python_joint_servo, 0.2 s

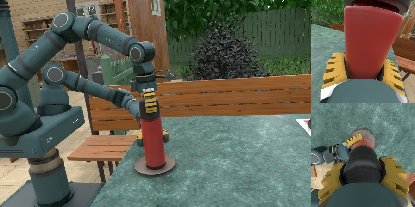R joints -44 63 -68 82 39 65 137, 625 -131 234, 2 0 -100, 37 -93 1, 68. L joints 38 106 70 88 -25 11 87, 625 -132 109, 36 -93 -5, -93 -36 0, 68. Torso joints 100. Camera 848 -947 496, -23 93 -28, 97 21 -10
right.servo_j([-0.776, 1.094, -1.179, 1.436, 0.688, 1.135, 2.394])
right.gripper.move(0.068)
left.servo_j([0.670, 1.853, 1.214, 1.543, -0.443, 0.190, 1.520])
left.gripper.move(0.068)
torso.move(0.100)

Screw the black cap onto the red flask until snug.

right.servo_j([-0.763, 1.130, -1.174, 1.443, 0.720, 1.121, 2.464])
right.gripper.move(0.052)
left.servo_j([0.661, 1.859, 1.216, 1.533, -0.443, 0.180, 1.519])
left.gripper.move(0.058)
torso.move(0.099)
